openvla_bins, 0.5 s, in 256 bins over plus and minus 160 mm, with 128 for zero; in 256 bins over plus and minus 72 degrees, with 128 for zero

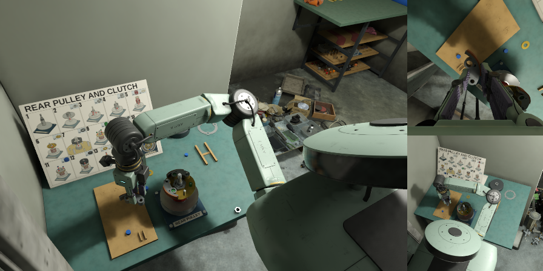R -202 174 800, -7 71 71, 29 -66 69, 24. Base. Camera 1699, 7 -70 -71

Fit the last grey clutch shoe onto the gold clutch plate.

187 98 119 123 188 187 39 128 128 128
